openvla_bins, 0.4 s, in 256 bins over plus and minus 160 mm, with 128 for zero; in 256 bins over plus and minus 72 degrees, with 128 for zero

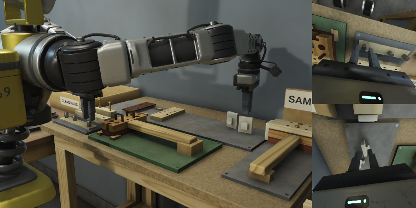R 295 18 985, 1 97 25, -49 23 -84, 25. L -235 43 1055, 1 97 25, -75 -16 65, 26. Base. Camera 1220, -1 -97 -26

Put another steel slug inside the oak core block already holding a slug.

128 128 128 128 128 128 57 128 133 129 128 128 128 60 128 128 128
